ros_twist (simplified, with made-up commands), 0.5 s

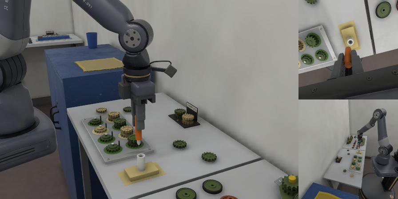R 299 -303 949, 0 1 -100, -26 -96 -1, 16. Base. Camera -113 -849 1275, 59 72 -36, 77 -64 -1

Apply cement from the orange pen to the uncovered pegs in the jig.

twist: {linear: {x: 0.000, y: -0.014, z: -0.077}, angular: {x: 0.00, y: 0.00, z: 0.00}}
gripper: {position: 0.001}
cmd_vel: {linear: {x: 0.000, y: 0.000}, angular: {z: 0.000}}
